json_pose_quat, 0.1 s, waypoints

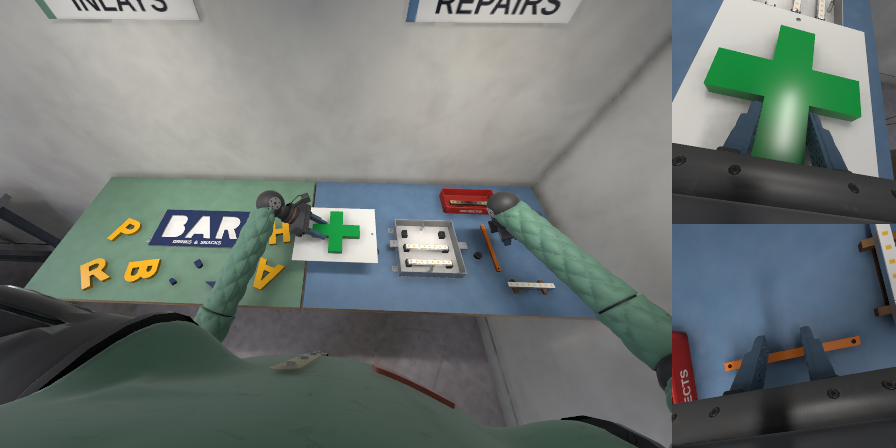R 744 -484 84, 9 -50 -86, -98 -17 0, 36. L 606 170 124, 14 -75 -64, -98 -18 0, 48. Base. Camera 133 14 859, 56 13 -82, 22 -98 0
{"right": {"position": [0.744, -0.484, 0.084], "rotation": [0.167, 0.739, -0.620, 0.201], "gripper": 0.036}, "left": {"position": [0.606, 0.170, 0.124], "rotation": [0.270, 0.697, -0.580, 0.324], "gripper": 0.048}, "base": [0.000, 0.000, 0.000]}

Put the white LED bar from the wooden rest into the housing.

{"right": {"position": [0.690, -0.517, 0.074], "rotation": [0.158, 0.742, -0.627, 0.179]}, "left": {"rotation": [0.268, 0.697, -0.580, 0.326], "gripper": 0.035}, "base": [0.000, 0.001, 0.000]}
